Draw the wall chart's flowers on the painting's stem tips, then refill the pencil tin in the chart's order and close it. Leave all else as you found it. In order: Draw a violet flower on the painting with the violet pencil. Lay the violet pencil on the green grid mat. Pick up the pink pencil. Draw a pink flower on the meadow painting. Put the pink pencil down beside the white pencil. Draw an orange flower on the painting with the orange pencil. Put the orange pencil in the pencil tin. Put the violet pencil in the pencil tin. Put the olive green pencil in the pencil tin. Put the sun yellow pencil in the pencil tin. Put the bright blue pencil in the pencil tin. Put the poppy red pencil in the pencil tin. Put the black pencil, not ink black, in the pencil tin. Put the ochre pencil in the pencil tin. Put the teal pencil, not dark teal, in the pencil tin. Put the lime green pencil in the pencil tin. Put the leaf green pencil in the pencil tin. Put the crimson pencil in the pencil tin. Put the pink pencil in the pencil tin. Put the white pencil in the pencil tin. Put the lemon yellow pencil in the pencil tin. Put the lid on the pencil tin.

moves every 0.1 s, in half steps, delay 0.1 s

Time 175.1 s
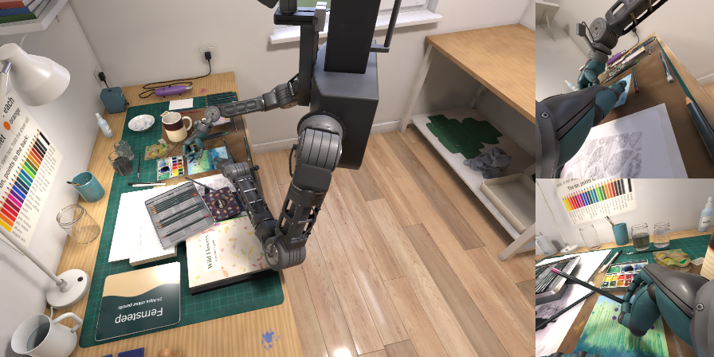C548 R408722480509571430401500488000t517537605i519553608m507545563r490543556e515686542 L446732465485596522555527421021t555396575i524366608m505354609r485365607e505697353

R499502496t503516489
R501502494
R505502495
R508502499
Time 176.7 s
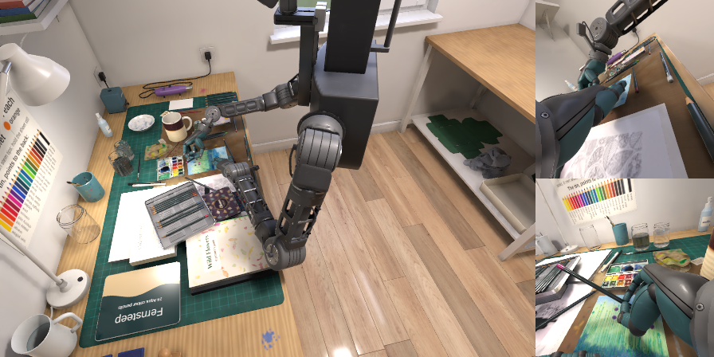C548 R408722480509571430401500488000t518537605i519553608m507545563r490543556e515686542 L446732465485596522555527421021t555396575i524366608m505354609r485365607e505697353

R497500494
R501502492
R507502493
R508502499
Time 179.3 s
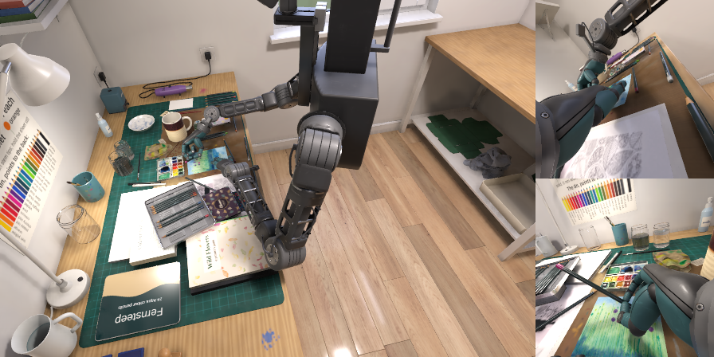C548 R407722480509571430401500488000t518537605i519553608m507545563r490543556e514685542 L446732465485596522555527421021t555396575i524366608m505354609r485365607e505697353

R503502491
R507500493
R510502498
R509502505
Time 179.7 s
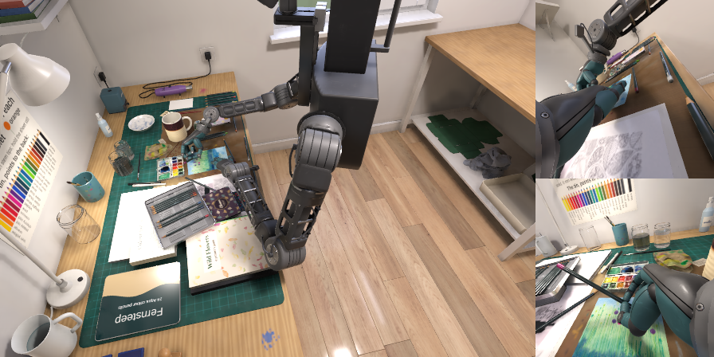C548 R407722479509571430401500488000t518537605i519553608m507545563r490543556e515686542 L446732465485596522555527421021t555396575i524366608m505354609r485365607e505697353

R503502508
R497502507
R494502499
R495500493
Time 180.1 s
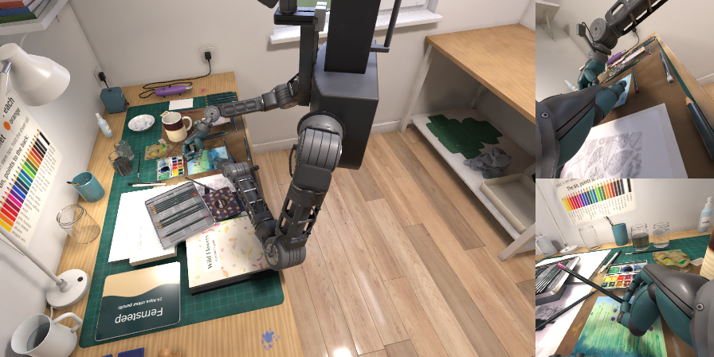C548 R407722480509571430401500488000t518537605i519553608m507545563r490543556e514685542 L446732465485596522555527421021t555396575i524366608m505354609r485365607e505697353

R502500490
R509500491
R512502498
R509502507
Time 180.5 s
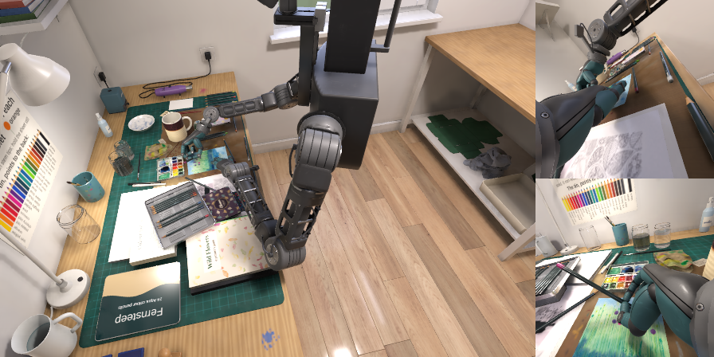C548 R407722479509571430401500488000t518537605i519553608m507545563r490543556e515686542 L446732465485596522555527421021t555396575i524366608m505354609r485365607e505697353

R502502510
R495502507
R492502499
R495502493
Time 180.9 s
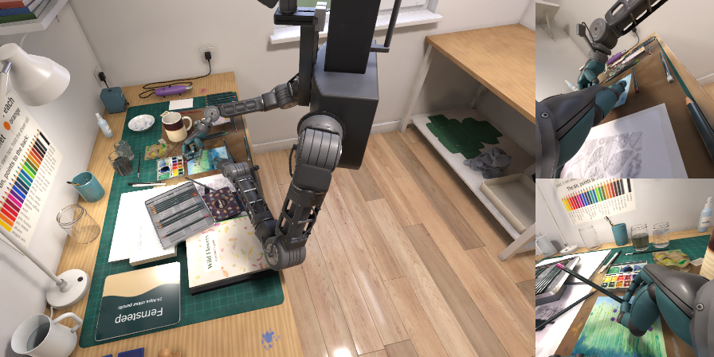C548 R406722480509571430401500488000t518537605i519553608m507545563r490543556e514685542 L446732465485596522555527421021t555396575i524366608m505354609r485365607e505697353

R502500488
R511500490
R514502498
R511502506
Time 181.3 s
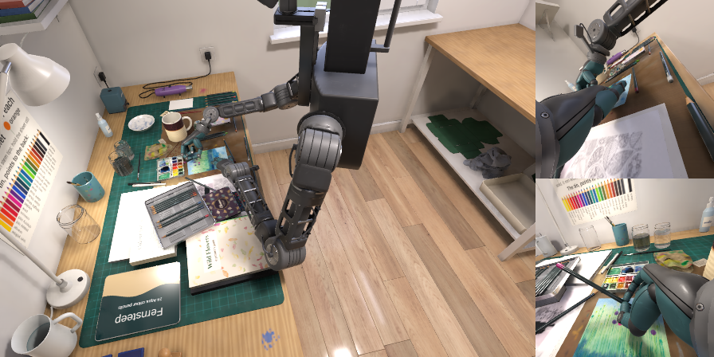C548 R407722479509571430401500488000t518537605i519553608m507545563r490543556e515686542 L446732465485596522555527421021t555396575i524366608m505354609r485365607e505697353

R502502512
R495502509
R492502499
R493502491
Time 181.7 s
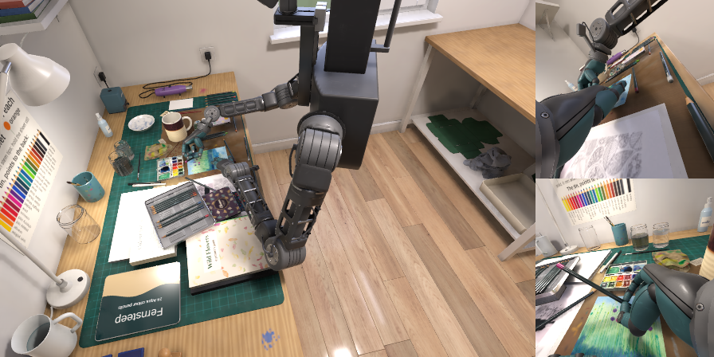C548 R407722481509571430401500488000t518537605i519553608m507545563r490543556e514685542 L446732465485596522555527421021t555396575i524366608m505354609r485365607e505697353

R502500488
R510500488
R514502498
R511502506
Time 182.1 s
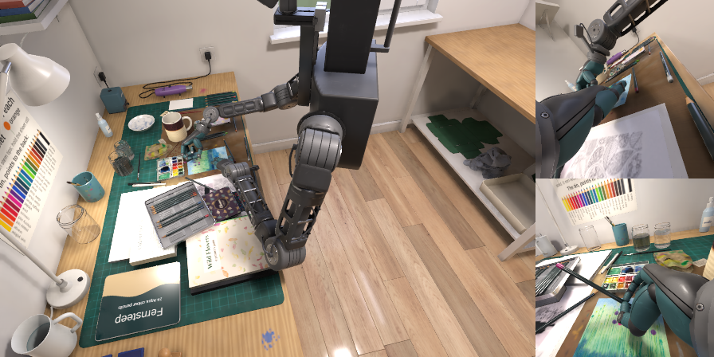C548 R407722479509571430401500488000t518537605i519553608m507545563r490543556e515686541 L446732465485596522555527421021t555396575i524366608m505354609r485365607e505697353

R504502510
R495502507
R494502499
R497502494
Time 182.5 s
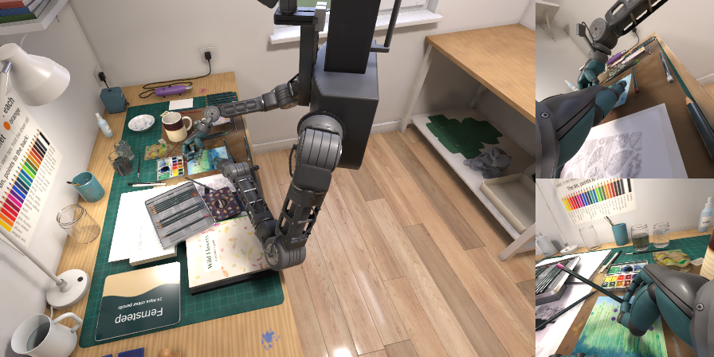C548 R407722480509571430401500488000t518537605i519553608m507545563r490543556e514686542 L446732465485596522555527421021t555396575i524366608m505354609r485365607e505697353

R503502493
R505500495
R506502499
R504502501
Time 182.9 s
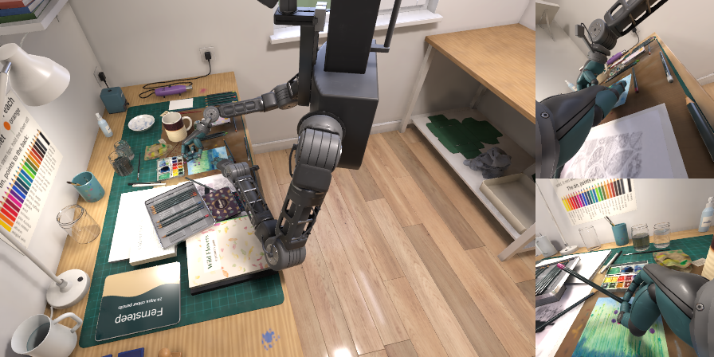C548 R407722479509571430401500488000t518537605i519553608m507545563r490543556e515686541 L446732465485596522555527421021t555396575i524366608m505354609r485365607e505697353

R503502504
R500502502
R500502500t501516490i503485490
R499500496
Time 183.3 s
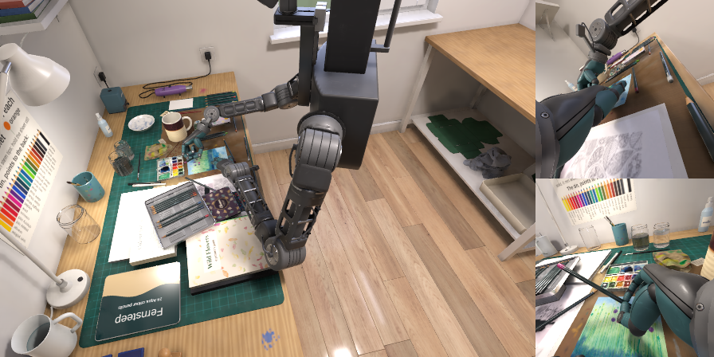C548 R407722480509571430401500488000t518537605i519553608m507545563r490543556e515686541 L446732465485596522555527421021t555396575i524366608m505354609r485365607e505697353

R503500495
R506500497
R506500499
R504496501
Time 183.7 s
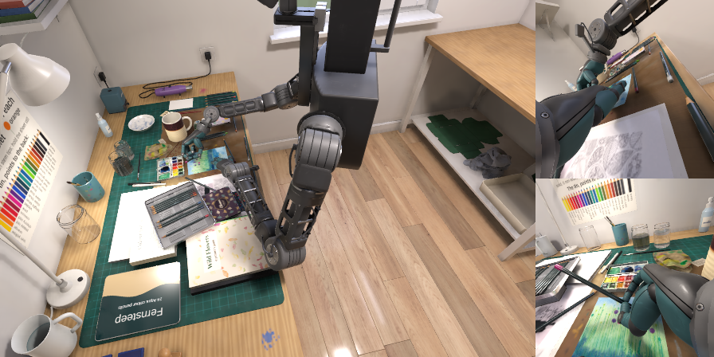C548 R407722480509571430401500488000t518537605i519553608m507545563r490543556e515686542 L446732465485596522555527421021t555396575i524366608m505354609r485365607e505697353

R502492500
R502490500
R502492500
R502496500
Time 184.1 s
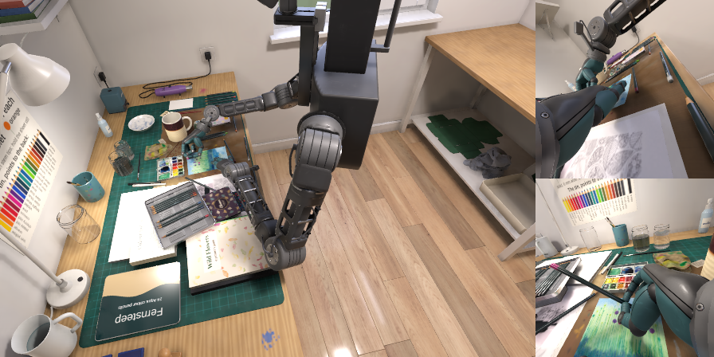C548 R407720480509571430401500488000t517537605i519553608m507545563r490543556e515685542 L446732465485596522555527421021t555396575i524366608m505354609r485365607e505697353

hold
hold
R495494497
R487484494
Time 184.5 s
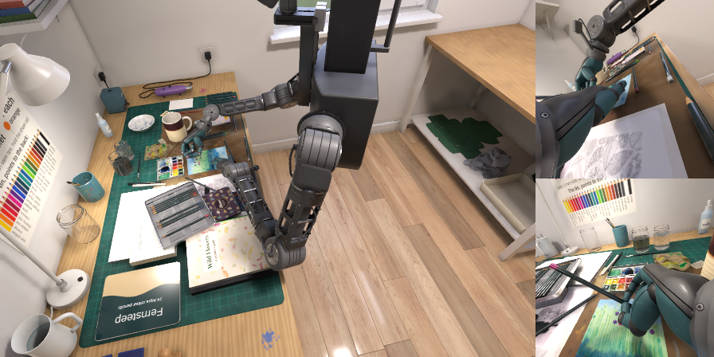C548 R407720480509571430401500488000t517537605i519553608m507545563r490543556e514685542 L446732465485596522555527421021t555396575i524366608m505354609r485365607e505697353

R474476488
R463472483
R459472482
R461474486
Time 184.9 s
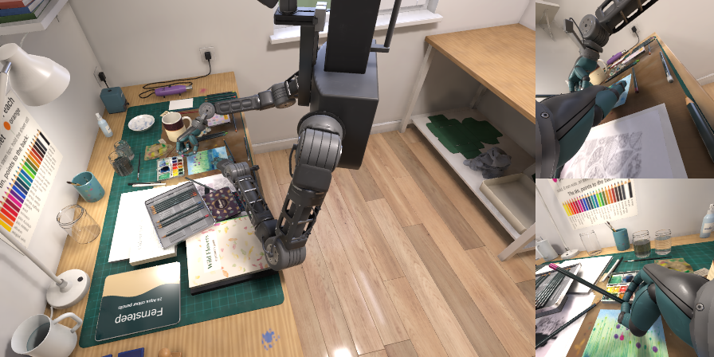C548 R401714477509571430401500488000t517537605i519553608m507545563r490543556e507682539 L446732465485596522555527421021t555396575i524366608m505354609r485365607e505697353

R472482488
R483488493500500502500
R493496497
hold
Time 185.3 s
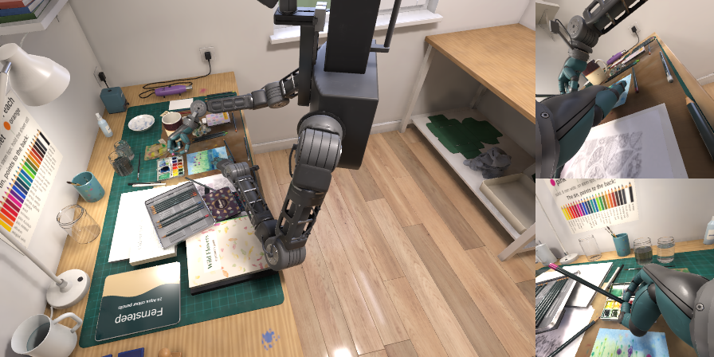C548 R395711475508571430401500488000t517537605i519553608m507545563r490543556e503680536 L446732465485596522555527421021t555396575i524366608m505354609r485365607e505697353

hold
R513510508
R525518516e520506521
R534526525
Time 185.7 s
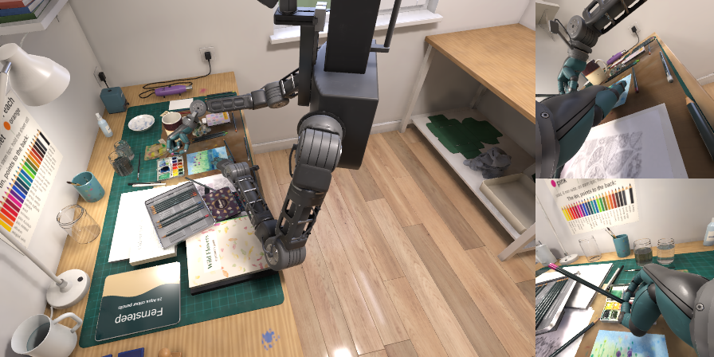C548 R396712476508571430401500488000t517537605i519553608m507545563r490543556e505681538 L446732465485596522555527421021t555396575i525366608m505354609r485365607e505697353

R539528528
R541530528500500498500
R539528526
R532524523
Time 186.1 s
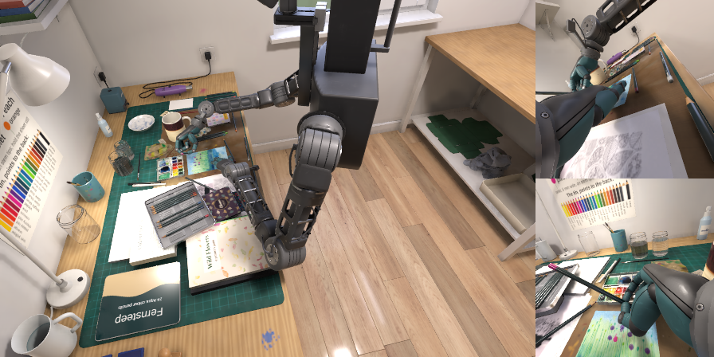C548 R405718483508571430401500488000t517537605i519553608m507545563r490543556e513683543 L446732465485596522555527421021t555396575i524366608m505354609r485365607e505697353

R525518516
R513512508
R505510503
R502508500
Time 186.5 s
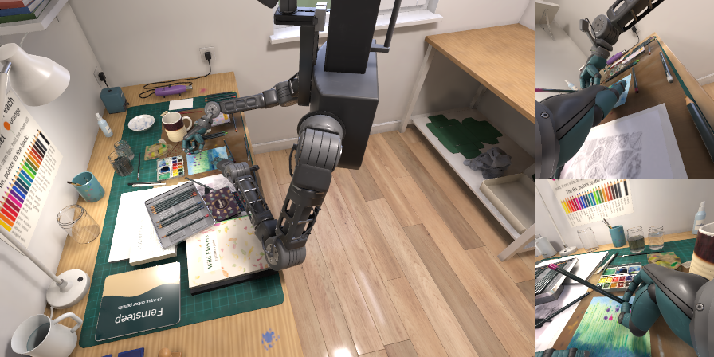C548 R408721486508571430401500488000t517537605i519553608m507545563r490543556e516685545 L446732465485596522555527421021t555396575i524366608m505354609r485365607e505697353

R502506498
hold
hold
R502502500
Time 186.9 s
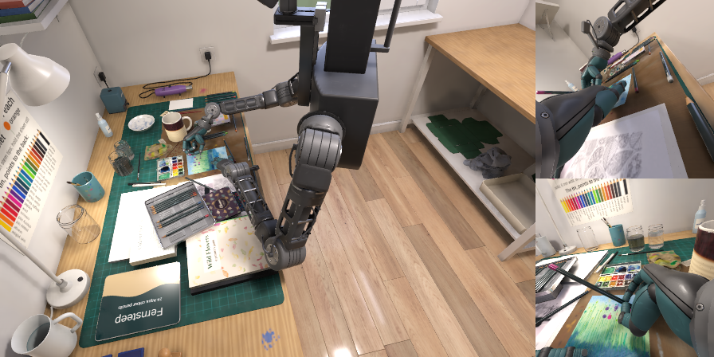C548 R408721486509571430401500488000t517537605i519553608m507545563r490543556e516685544 L446732465485596522555527421021t555396575i524366608m505354609r485365607e505697353

hold
hold
hold
hold
hold
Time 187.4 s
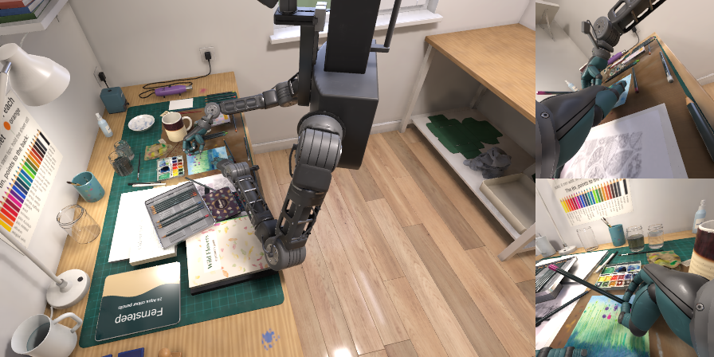C548 R407722486509571430401500488000t517537605i519553608m507545563r490543556e516685544 L446732465485596522555527421021t555396575i524366608m505354609r485365607e505697353

hold
Rt504516490
hold
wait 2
R502502498
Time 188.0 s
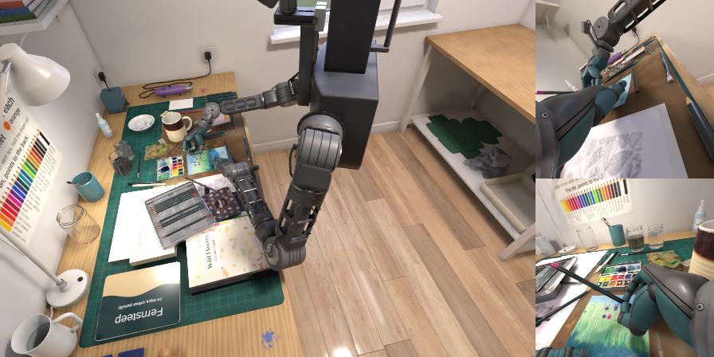C548 R407722486509571430401500488000t518537605i519553608m507545563r490543556e516685544 L446732465485596522555527421021t555396575i524366608m505354609r485365607e505697353

R504502497
R506502497
R506502499
R506502501
